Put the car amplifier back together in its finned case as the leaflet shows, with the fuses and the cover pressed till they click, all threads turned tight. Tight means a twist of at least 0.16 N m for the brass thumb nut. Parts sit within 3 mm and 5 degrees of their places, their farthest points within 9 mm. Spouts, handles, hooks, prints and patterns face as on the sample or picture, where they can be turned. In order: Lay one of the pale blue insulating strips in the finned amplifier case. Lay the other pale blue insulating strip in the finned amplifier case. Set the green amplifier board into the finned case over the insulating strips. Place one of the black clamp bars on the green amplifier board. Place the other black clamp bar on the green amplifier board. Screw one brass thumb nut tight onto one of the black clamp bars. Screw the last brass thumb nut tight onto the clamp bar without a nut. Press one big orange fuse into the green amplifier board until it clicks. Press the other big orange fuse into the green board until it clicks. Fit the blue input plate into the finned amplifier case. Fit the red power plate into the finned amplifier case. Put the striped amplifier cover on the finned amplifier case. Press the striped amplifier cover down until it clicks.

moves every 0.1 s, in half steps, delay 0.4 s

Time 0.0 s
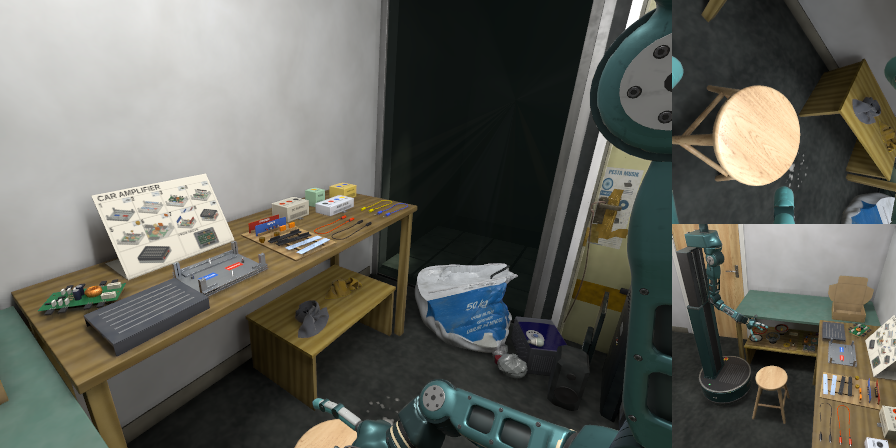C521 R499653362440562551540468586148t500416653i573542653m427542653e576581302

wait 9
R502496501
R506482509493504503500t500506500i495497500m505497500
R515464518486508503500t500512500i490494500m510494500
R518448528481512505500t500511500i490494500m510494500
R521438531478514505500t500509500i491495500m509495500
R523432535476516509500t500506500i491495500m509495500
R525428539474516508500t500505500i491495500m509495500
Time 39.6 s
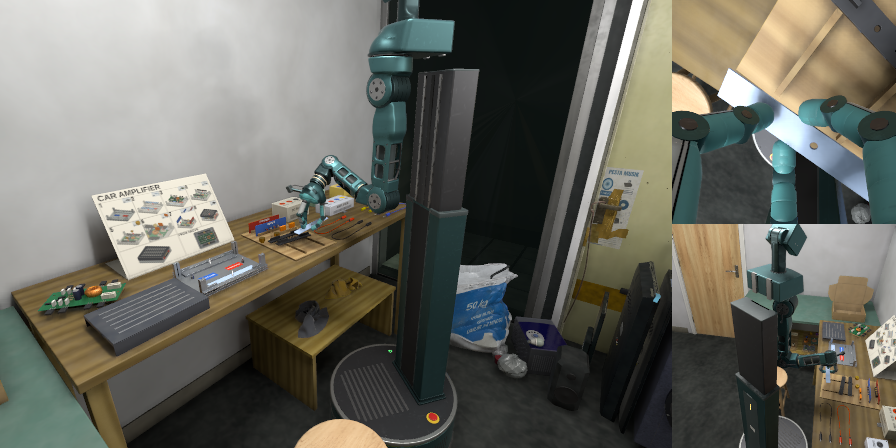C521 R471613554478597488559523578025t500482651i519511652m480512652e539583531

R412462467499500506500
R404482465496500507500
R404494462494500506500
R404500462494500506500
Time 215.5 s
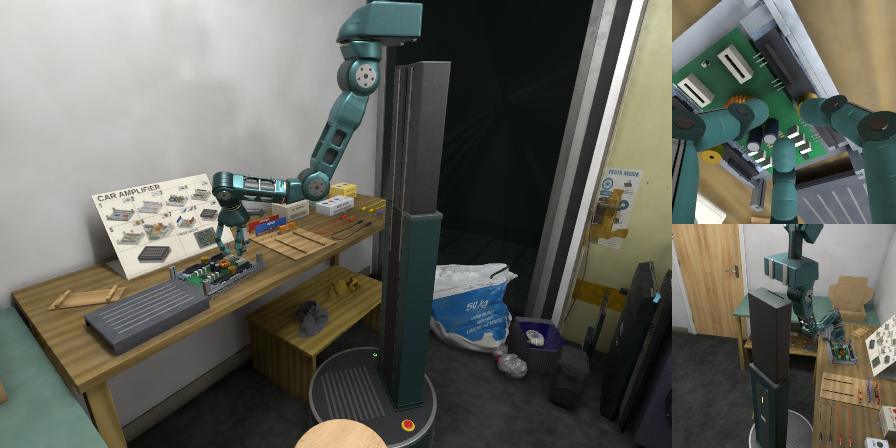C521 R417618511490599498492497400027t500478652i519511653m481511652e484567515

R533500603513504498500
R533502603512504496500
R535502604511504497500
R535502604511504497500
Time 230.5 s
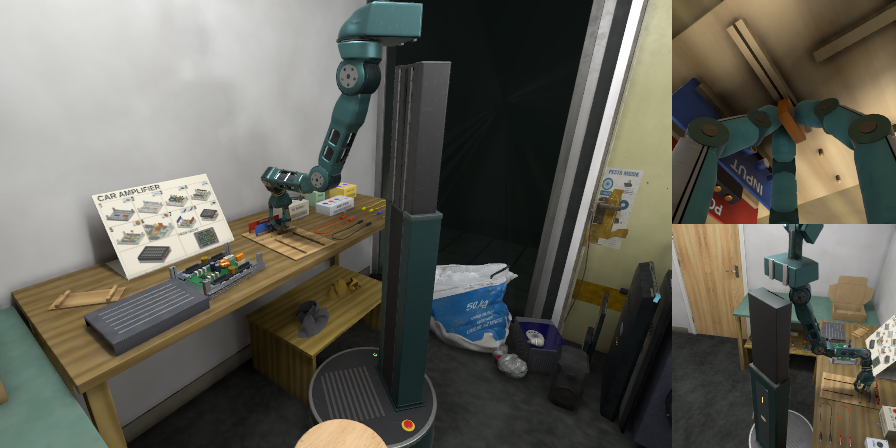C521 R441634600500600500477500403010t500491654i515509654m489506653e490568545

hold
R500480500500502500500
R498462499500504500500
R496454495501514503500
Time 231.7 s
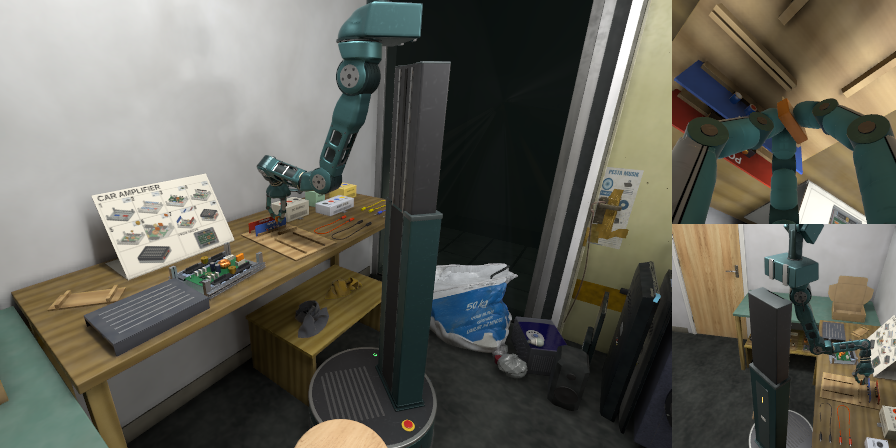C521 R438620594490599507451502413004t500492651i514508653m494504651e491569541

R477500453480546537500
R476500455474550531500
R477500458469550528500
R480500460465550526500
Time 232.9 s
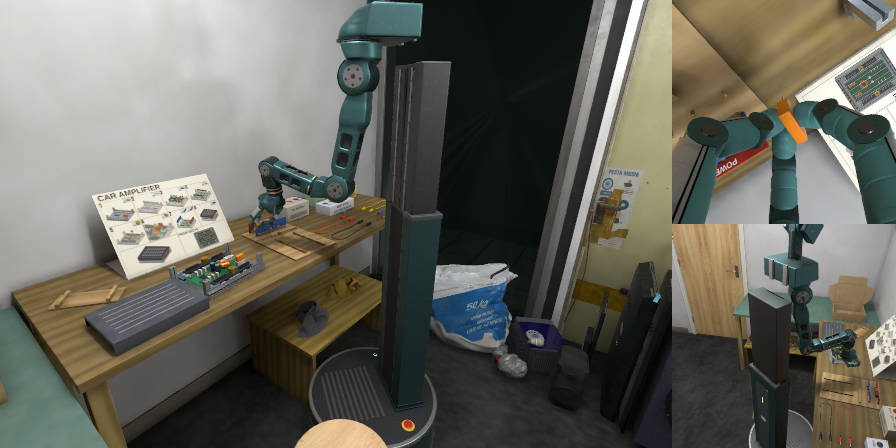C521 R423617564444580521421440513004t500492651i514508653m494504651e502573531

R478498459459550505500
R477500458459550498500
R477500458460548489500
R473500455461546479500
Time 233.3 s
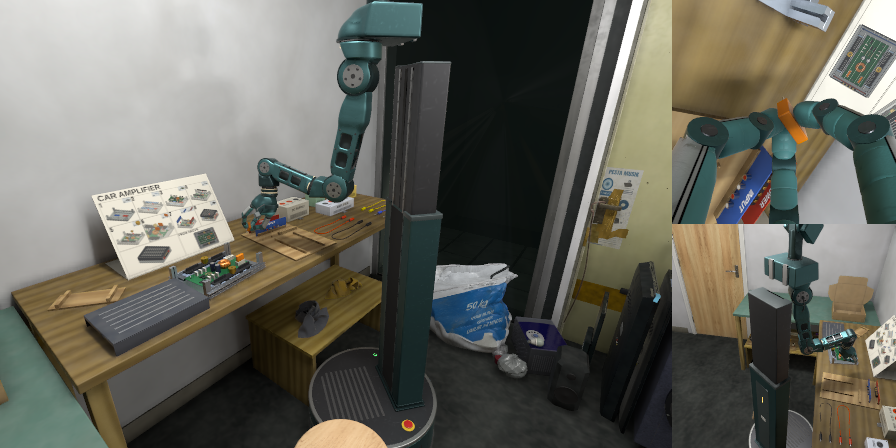C521 R418617555444580521441444558004t500492651i514508653m494504651e501573531

R471502452464542471500
R468506450470538461500
R469508448476532455500
R472512450485528460500
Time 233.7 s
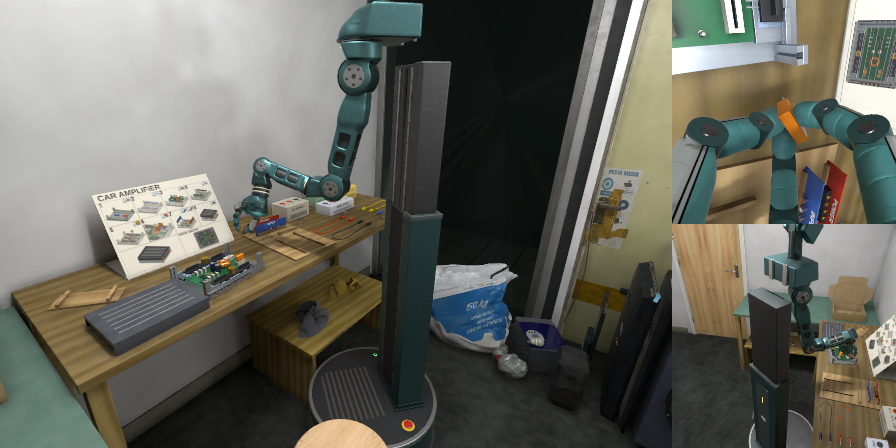C521 R414617546453587515468467589004t500492651i514508653m494504651e497572532

R477520458493526470500
R486530473496520483500
R496532488499512494500
R501522498500506500500
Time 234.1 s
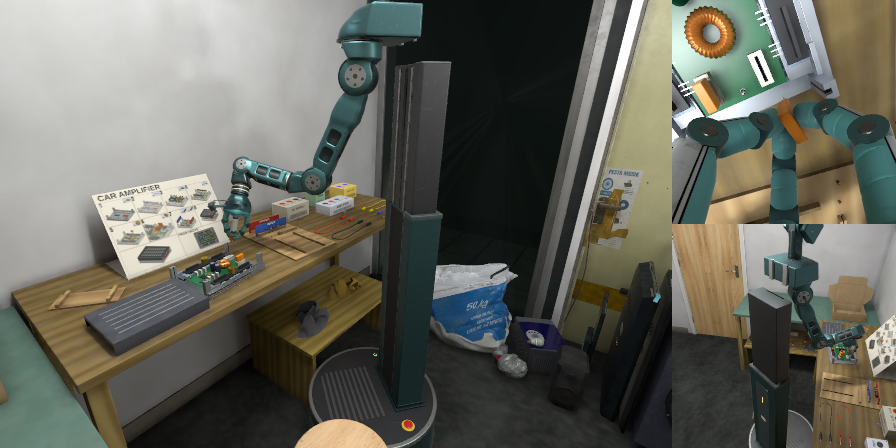C521 R408619534482598505491494599004t500492651i514508653m494504651e481566534

hold
R501502503499500502500
hold
hold
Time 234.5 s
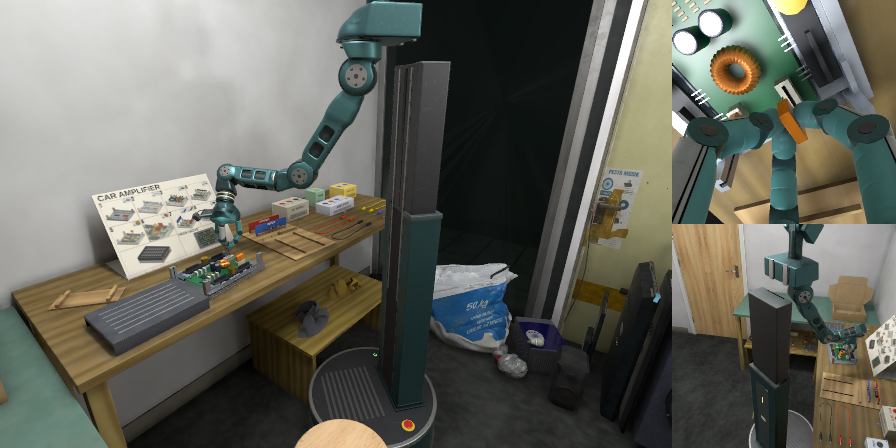C521 R405625528498600502506498600004t500492651i514508653m494504651e472562533

R500506500503498502500
R498512499505494503500
R500512500
R500508500
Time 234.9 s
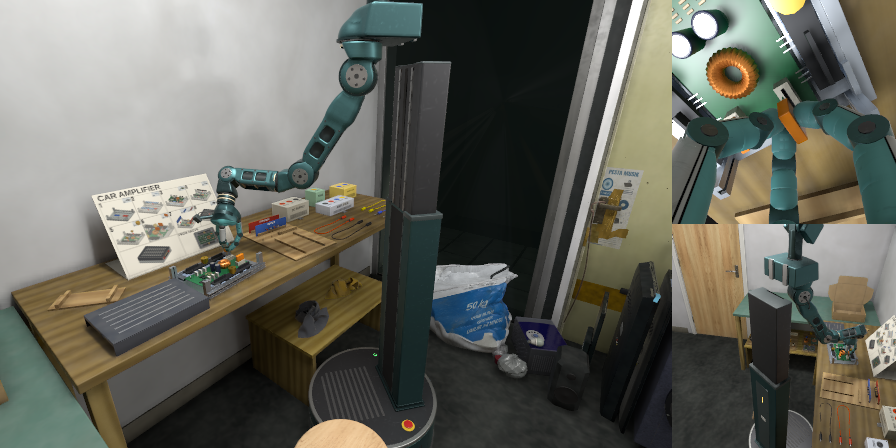C521 R405626528497600502507498600004t500492651i514508653m494504651e472562533

R500506500
R500506500
R500504500
R500504500
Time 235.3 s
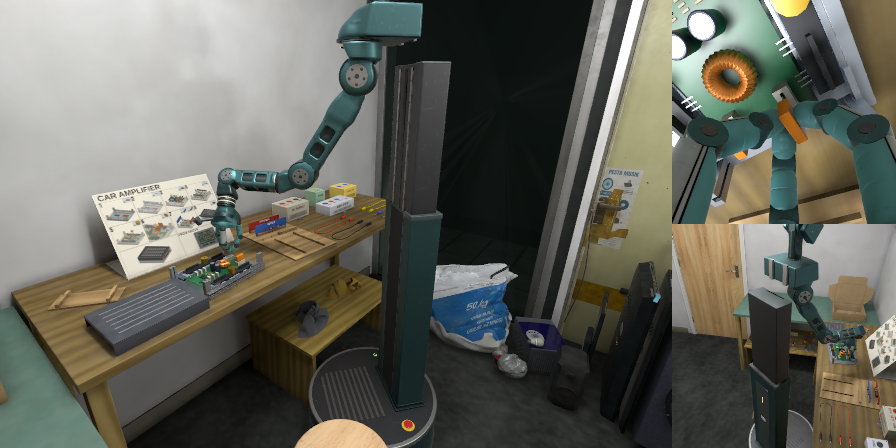C521 R405628528496600504504496600004t500492651i514508653m494504651e473562533

R500502500501500503500
hold
R500500500500500500500
hold
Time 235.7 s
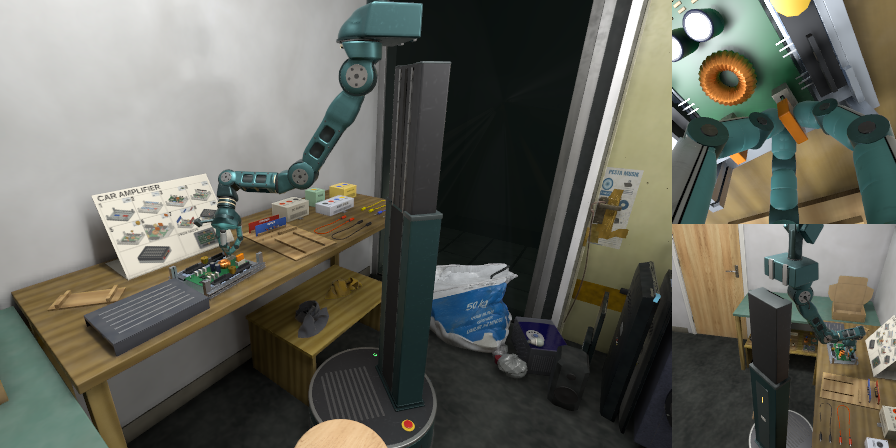C521 R405629528496600504504496600004t500493651i514508653m494504651e472562533

Rt500513492i476486485m518490487
R500502500t500523484i465480472m529483474
R500504500t500528478i459476462m535480464
R498504499t500528478
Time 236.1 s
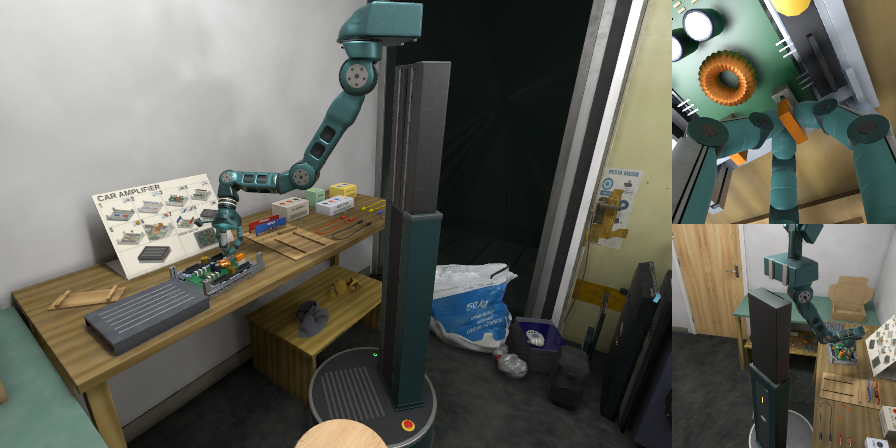C521 R405629528495600504504496600004t500493651i514508653m494504651e473562533

R497506501
R497510501t500527479
R498512499
R500516500
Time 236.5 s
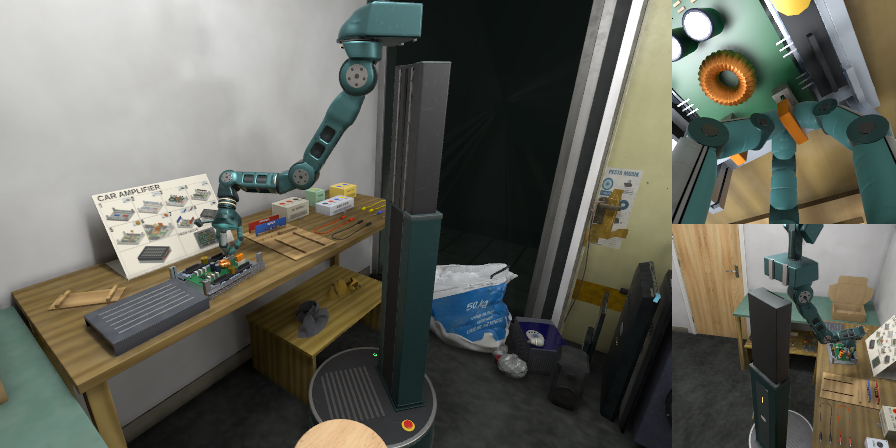C521 R405629528495600504504496600003t500494650i514508653m494503651e473562533

R500520500
R499522502
R497518501
hold
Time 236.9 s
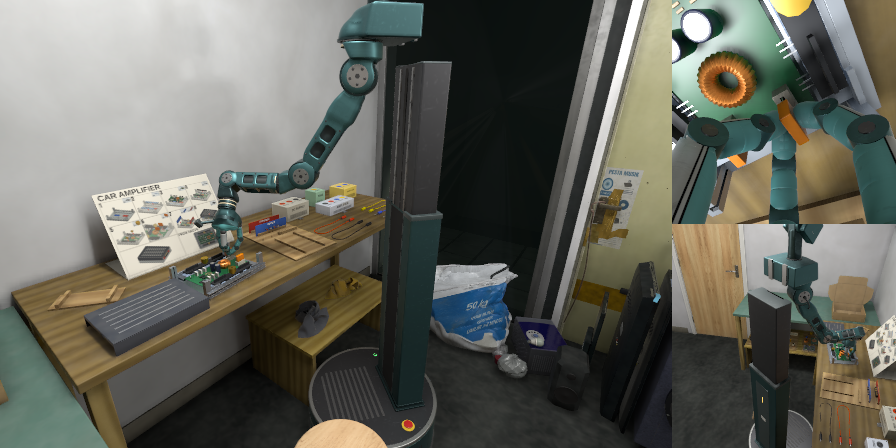C521 R405630528495600504504496600002t500495650i514508653m494503651e473562533

hold
R497516501
hold
hold
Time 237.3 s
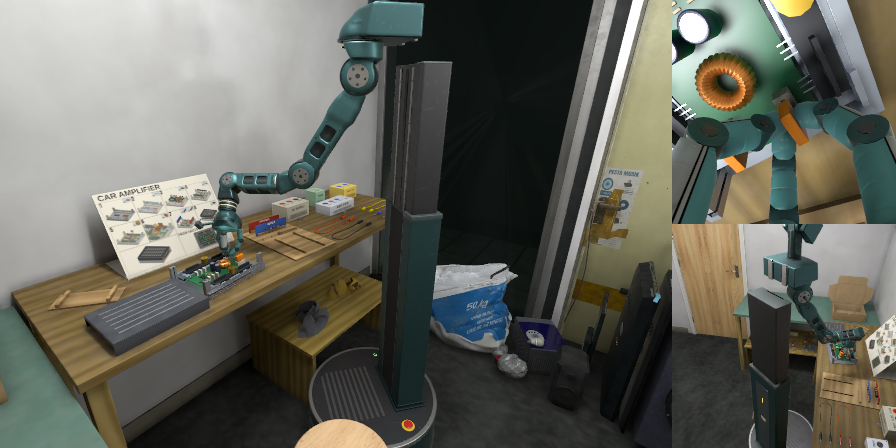C521 R405631528495600504504496600002t500495650i514508653m494503650e472562533

R499506502
R499504502t500526480i460477463m534480465
R499502502t500518487i467481474m526485477
R500500500t500501497i485492491m507496493
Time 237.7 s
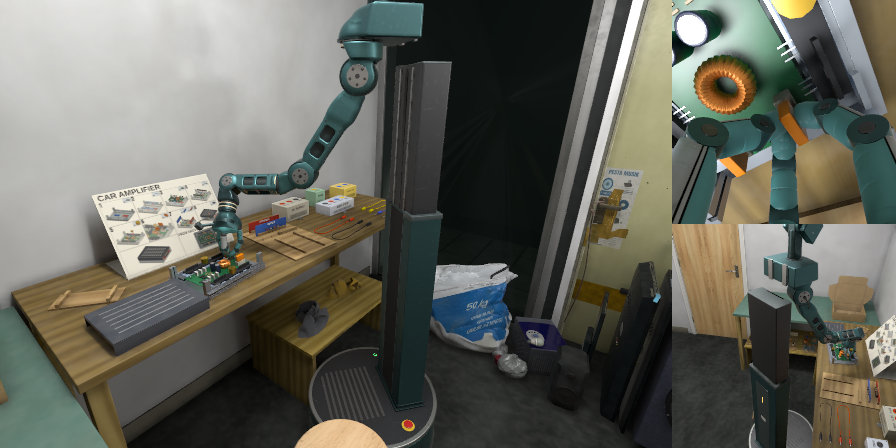C521 R405632528495600504504496600002t500495650i514508653m494503650e472562533

Rt500489502i500500499m492505501
R500500500t500488503i502501500m490506502
Rt500489504m489506503
Rt500495502
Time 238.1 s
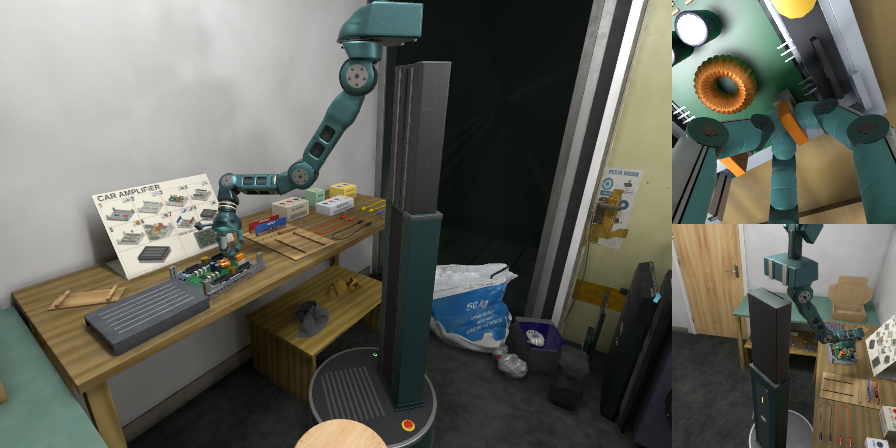C521 R405632528495600504504496600002t500494650i514508653m494503651e472562533

Rt500499500m498501501
hold
R500496500t500498500i502501500m499501500
R500478500500502500500t500496500i504502500m497502500
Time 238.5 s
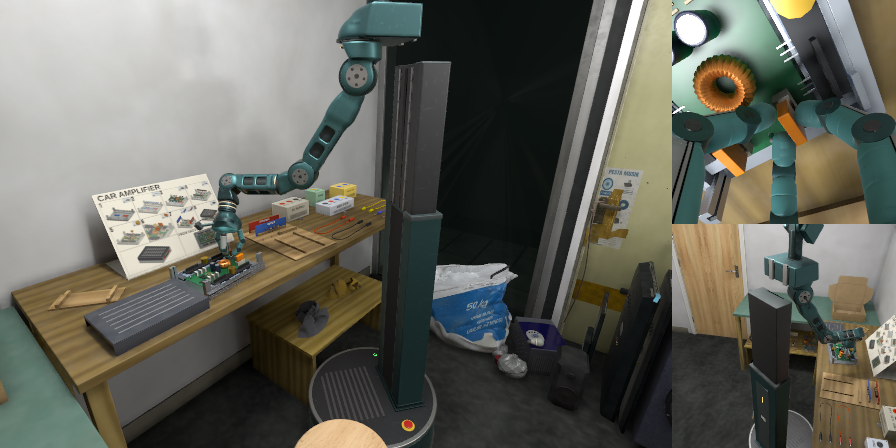C521 R405632528495600504504496600019t500482652i516509653m486508652e472562533

R501458503499504502500t500497500
R507440516498512508500i502501500
R513430536495522516500
R523440561495530527500
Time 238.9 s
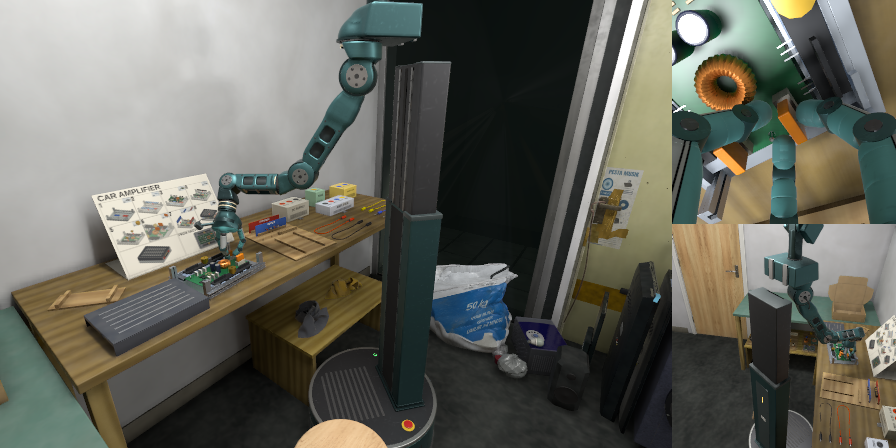C521 R405631528495600504504496600023t500480653i517510653m483510653e472562533

R531458583497536536500
R535476596497542531500
R533488600498546522500
R532496601497548512500
